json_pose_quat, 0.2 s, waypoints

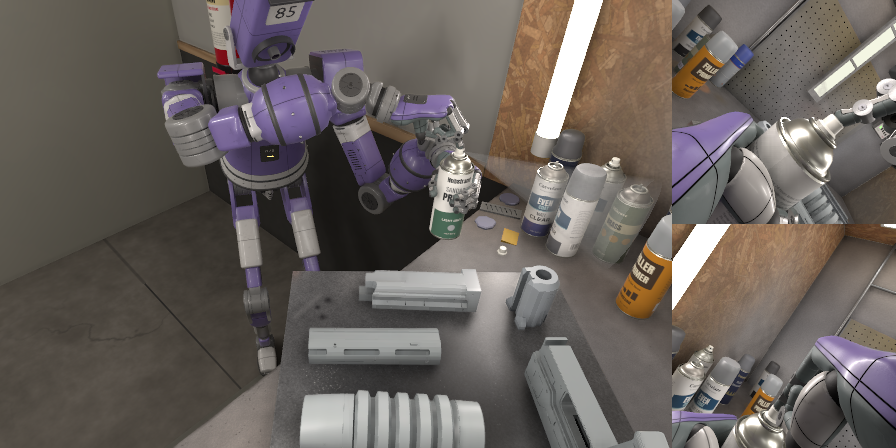R 501 304 286, 26 54 -80, 39 70 60, 0, tips 21 44 80, 16 52 126, 6 44 74, -10 40 67. L 531 288 194, 68 -73 -10, -73 -68 2, 29, tips 9 -18 122, 20 -66 123, 4 -60 124, -12 -69 122. Camera 1178 -107 689, -76 20 -61, 26 97 -1
{"right": {"position": [0.501, 0.304, 0.286], "rotation": [0.063, 0.235, 0.920, 0.308], "gripper": 0.000, "thumb": [0.021, 0.044, 0.080], "index": [0.016, 0.052, 0.126], "middle": [0.006, 0.044, 0.074], "ring": [-0.010, 0.040, 0.067]}, "left": {"position": [0.531, 0.288, 0.194], "rotation": [0.274, 0.682, -0.287, 0.614], "gripper": 0.029, "thumb": [0.009, -0.018, 0.122], "index": [0.020, -0.066, 0.123], "middle": [0.004, -0.060, 0.124], "ring": [-0.012, -0.069, 0.122]}}

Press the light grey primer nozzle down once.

{"right": {"position": [0.503, 0.304, 0.267], "rotation": [0.055, 0.244, 0.922, 0.297], "index": [0.017, 0.049, 0.125]}, "left": {"position": [0.528, 0.288, 0.205], "rotation": [0.259, 0.688, -0.296, 0.610], "gripper": 0.015, "thumb": [0.018, -0.057, 0.111], "index": [0.020, -0.042, 0.116], "middle": [0.004, -0.050, 0.120], "ring": [-0.012, -0.062, 0.120]}}
